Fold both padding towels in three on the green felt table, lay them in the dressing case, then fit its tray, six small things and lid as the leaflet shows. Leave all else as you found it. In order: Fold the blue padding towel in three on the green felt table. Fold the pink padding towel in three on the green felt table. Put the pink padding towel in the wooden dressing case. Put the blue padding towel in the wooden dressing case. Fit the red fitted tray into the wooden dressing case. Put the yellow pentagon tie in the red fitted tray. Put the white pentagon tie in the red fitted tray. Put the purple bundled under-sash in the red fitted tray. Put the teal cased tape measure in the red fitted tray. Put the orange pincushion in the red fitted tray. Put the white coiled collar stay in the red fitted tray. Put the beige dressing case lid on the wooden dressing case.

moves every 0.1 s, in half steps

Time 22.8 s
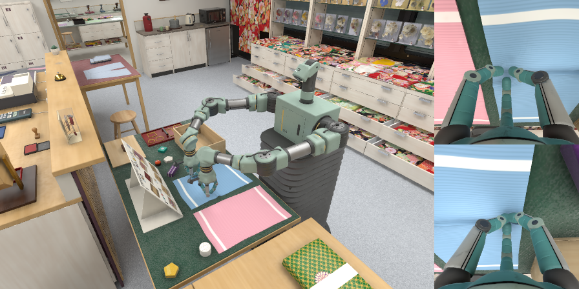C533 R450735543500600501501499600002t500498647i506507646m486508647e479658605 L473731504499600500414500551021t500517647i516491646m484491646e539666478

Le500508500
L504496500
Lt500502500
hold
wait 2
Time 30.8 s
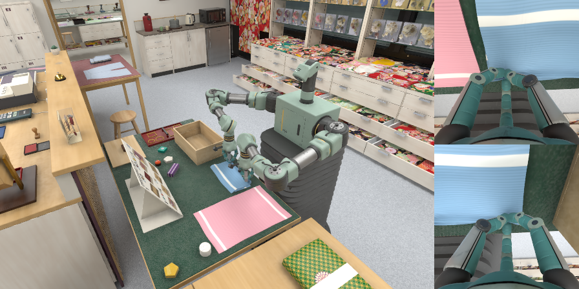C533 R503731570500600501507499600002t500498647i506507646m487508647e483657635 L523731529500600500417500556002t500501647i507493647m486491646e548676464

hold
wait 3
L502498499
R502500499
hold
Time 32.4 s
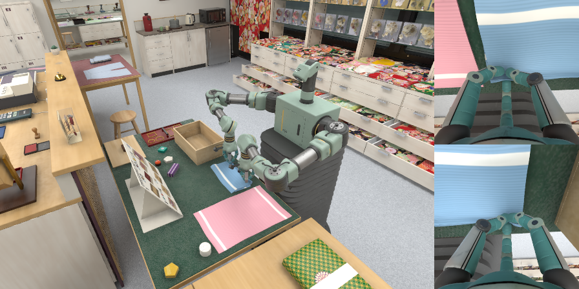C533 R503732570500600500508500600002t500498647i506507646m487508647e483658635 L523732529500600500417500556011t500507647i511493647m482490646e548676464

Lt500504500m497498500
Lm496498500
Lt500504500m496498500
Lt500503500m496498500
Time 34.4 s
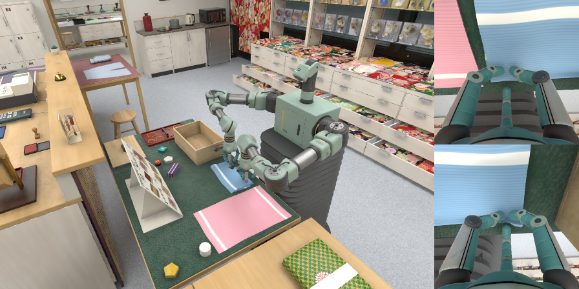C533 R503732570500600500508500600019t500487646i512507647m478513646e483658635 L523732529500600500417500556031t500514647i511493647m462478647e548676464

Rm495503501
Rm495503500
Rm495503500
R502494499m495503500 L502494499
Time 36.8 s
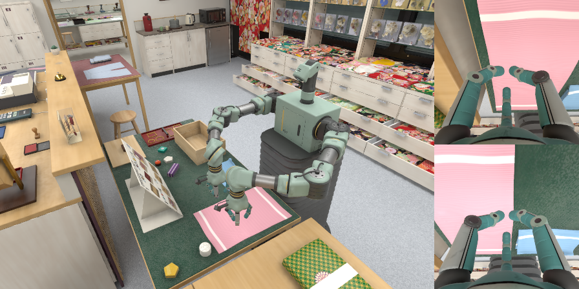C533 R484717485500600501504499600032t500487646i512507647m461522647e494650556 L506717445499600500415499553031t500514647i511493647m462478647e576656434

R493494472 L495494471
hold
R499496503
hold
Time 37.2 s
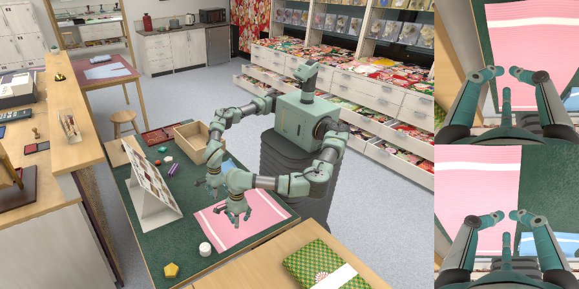C533 R483717483500600499503501600032t500487646i512507647m461522647e497650552 L505717442499600500415500553031t500514647i511493647m462478647e576656434

hold
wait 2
R501498506 L501496506
hold
hold
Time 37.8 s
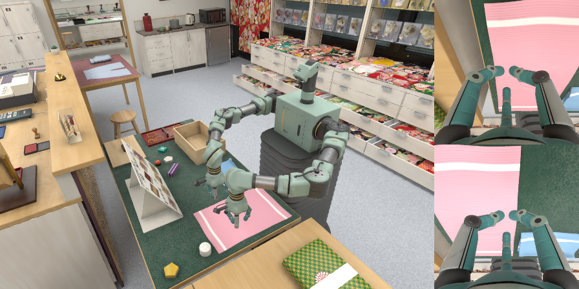C533 R483717483499600499503501600032t500487646i512507647m461522647e497650553 L505717443499600500415500553031t500514647i511493647m462478647e576656434

L500496504
hold
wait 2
R504516503501500502500 L504516503501498502500
R504536503 L505536502
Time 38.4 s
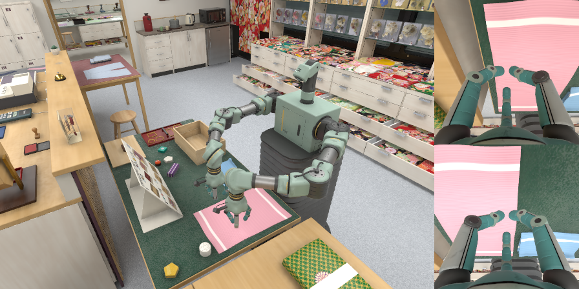C533 R483717483499600499503501600032t500487646i512507647m461522647e497651553 L505717443499600500415500553031t500514647i511493647m462478647e576656434

R505560502 L509560500498496501500e503552501
R505568502 L506568499498496501500e502554504
R505562502500498500500 L506564499
R504548503 L503548501
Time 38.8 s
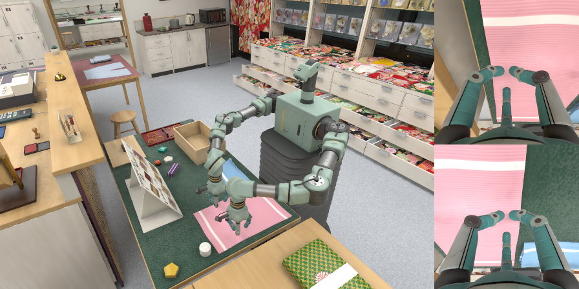C533 R484729482499600500502500600032t500487646i512507647m461522647e497658551 L506729442499600500414499551031t500514647i511493647m462478647e577665434

R504536503 L504534503
R502526504 L502528504
R502516504 L502516504
hold
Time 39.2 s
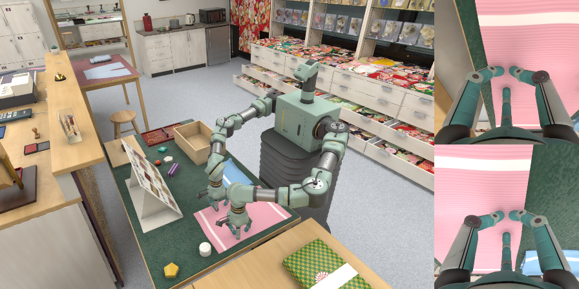C533 R484735482499600500502500600032t500487646i512507647m461522646e498662551 L506735442498600500414499551032t500514647i511493647m462478647e577668434

Lm499500500
hold
hold
Rt500504500i496498500m504498500 Lt500495500i495503500m504503500
hold
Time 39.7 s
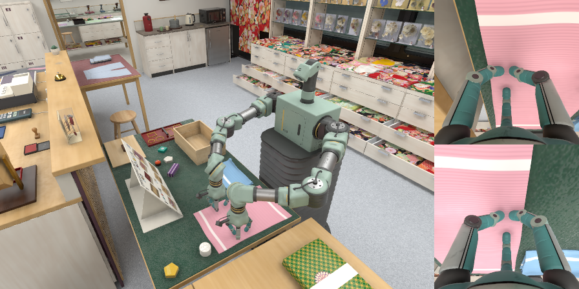C533 R484735482499600500502500600031t500487646i511507647m461522646e498662550 L506735442499600499414499551031t500513647i511493647m462478646e577668435

Rt500505500 Lt500495500
Rt500505500i495497500m504498500 Lt500494500i500500499m504502500
Rt500505500i495497500m504498500 Lt500495500m504502500
Rt500506499i499499499m504498500 Lt500494500
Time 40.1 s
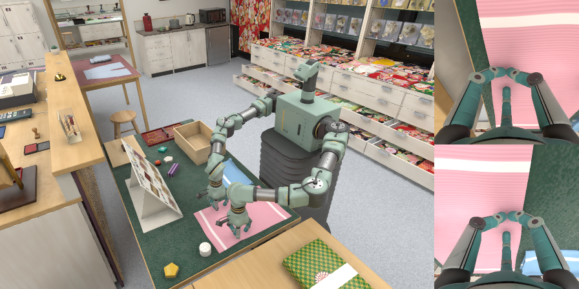C533 R484735482499600500502500600023t500493647i508505647m464521646e498662550 L506735442498600499414499551023t500507647i509494646m464479646e577668435

Rt500506500m504498500 Lt500494499m504503500
Rt500506500i501500499m504498500 Lt500495499m504503500
Rm504498500 Lt500499499m504503500
Rt500501499m504498500 Lm504503500
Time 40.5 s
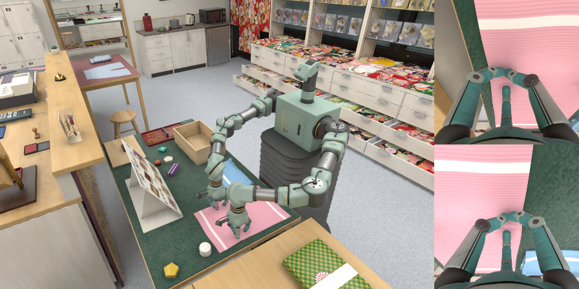C533 R484735482499600500502500600019t500498648i509506647m466519646e498662550 L506735443498600500414499551020t500503647i510493646m467480647e576668435

Rm504498500 Li501501500m504503500
Rm504497500
Ri500499500 Lm504503500
Rm504498500 Lm504502500
Rm505498500 Lm501500500
Lt500495497i495503497m506503498
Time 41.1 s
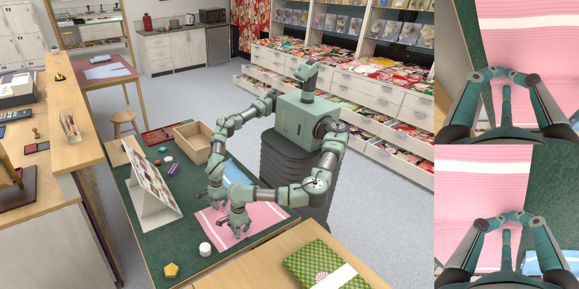C533 R484735482499600500502500600018t500496647i510506647m469518647e498662550 L506735443499600500414499551020t500504647i510494646m468481647e577668435

Rm501500500 Lt500491495i490506494m512507497
Rt500505497i494497497m506497498 Lt500489493i487508492m515509495
Rt500509495i489494494m511494497 Lm512507497
Rt500511493i486492491m515492495 Lt500490495i488508493
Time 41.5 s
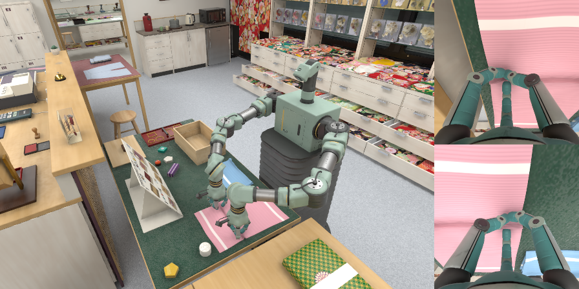C533 R484735482499600500502500600013t500499646i508505646m473516645e498662550 L506735442498600500414499551007t500501645i508494645m480489643e577668435

hold
Rt500510495i487491492
Rm502498499 Lt500490495i487509493m501501500
Ri486491492m501499500
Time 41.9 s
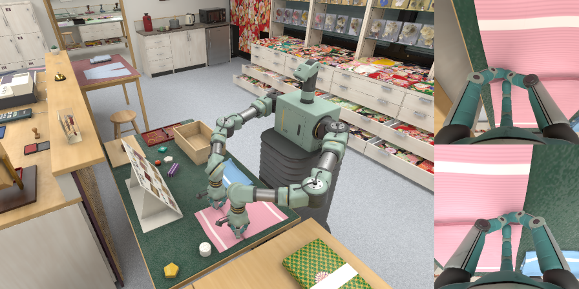C533 R484735482498600500502500600004t500500645i508506646m484510642e498662550 L506735443498600500414499551004t500500645i508493645m483490642e577668435

Rt500510495 Li487510493m501501500
Lt500490495m502500500
Ri485490492m501499500 Lt500489494i486510492
hold
Rt500510494 Lm501501500
R505500506t500511494m502499499 L505498502m501501499
R514482511 L514480506
R528458520i484489491 L529458512
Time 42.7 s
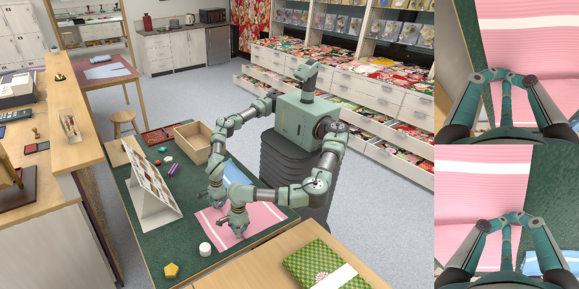C533 R484734482499600500502500600004t500501646i508507647m485509642e498661551 L507735443498600499414499551003t500500646i508493646m484491642e577668434

R547430530 L547430526
R563414540i484488490 L564414537i485512491
R582420548e474456542 L582420548
R595438555e478466540 L594438554
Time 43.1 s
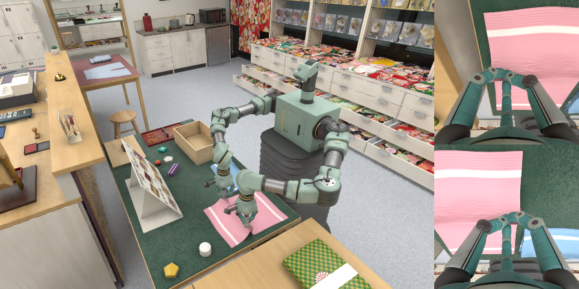C533 R495721488498600500502500600004t500501646i508507648m485509642e493652559 L517721448498600499414499551003t500499646i507492647m484491642e586660429

R604464560e481486534 L603462558
R605482562e485494528 L607482561
R607504562e489508519 L609504562
R605520562e495522507 L607522561
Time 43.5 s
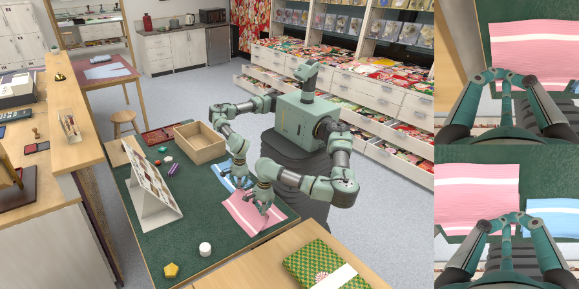C533 R514717499498600500502501600004t500501646i508507648m485509642e489650564 L536717459498600499414498551003t500500646i507492647m484491642e598659425

R598536558e498530501 L600536557
R589542552e503538492 L588542550
R573550544 L572548542m501500500
R557546534 L557546534
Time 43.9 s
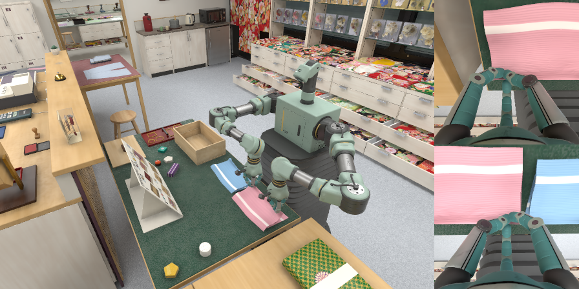C533 R530725508498600500502500600004t500501646i508507648m485509642e489655564 L552725468498600499414499551003t500500646i507492647m484491642e606665423

R542544526 L543544528
R532536520 L530536521
R520520513 L517520512
hold
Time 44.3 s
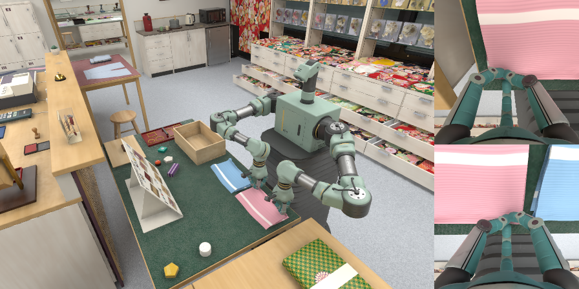C533 R537732512499600500502500600004t500501646i508507648m485509642e490661562 L559732472498600500414499551003t500500646i507492647m484491642e609670423

hold
R499498503
hold
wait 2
Lt500504500i504501500m493496503
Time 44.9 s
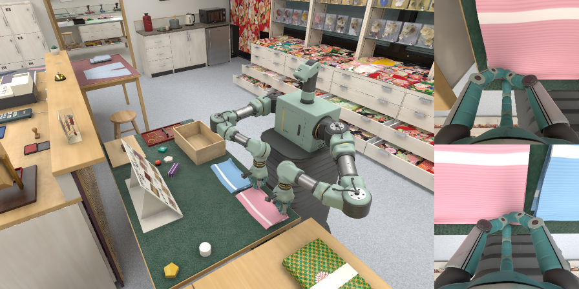C533 R537732512499600500502500600004t500501646i508507648m485509642e490661562 L559732472498600500414499551003t500500646i507492647m484491642e609670423

hold
Li504500500
Lt500504499m493496502
Li501500500m494496502
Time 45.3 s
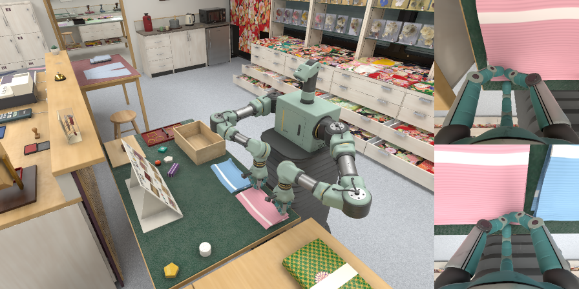C533 R537732512499600500502500600004t500501646i508507648m485509642e490661562 L559732472498600500414499551013t500504646i511493647m477487645e609670423

Lt500504500m494496502
Lt500505501m494496501
Lt500506501m495497500
Lt500506501m495497500
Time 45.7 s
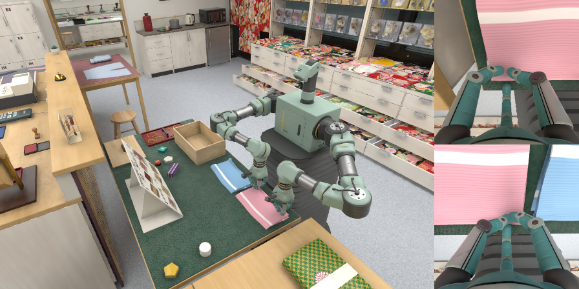C533 R537732512499600500502500600004t500501646i508507648m485509642e490661562 L559732472498600500414499551023t500510646i512493647m470483647e609670423

Lm495497500
Lm495497500
Lm495497500
Lm495497500
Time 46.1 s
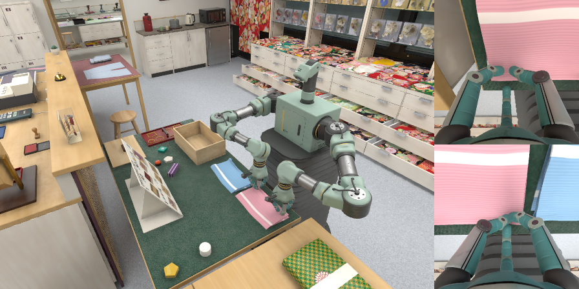C533 R537732512499600500502500600004t500501646i508507648m485509642e490661562 L559732472498600500414499551029t500514647i512493647m465480647e609670423

Rt500496500i502498499m495503503
Ri504500500m493504503
Ri504500500
Rt500496499i502500499m493504502
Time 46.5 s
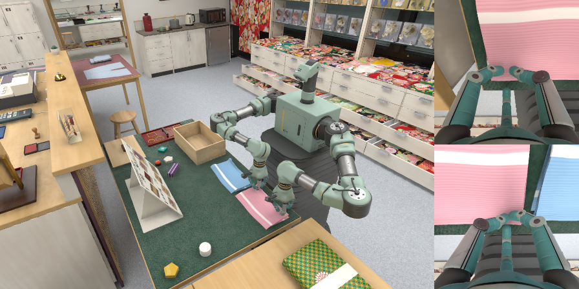C533 R537732512499600500502500600011t500497646i511507648m479512645e490661562 L559732472498600500414499551032t500514647i512493647m462478647e609670423

Rm493504502
Rt500496500m493504502
Rt500495500m494503501
Rt500494501m494503501
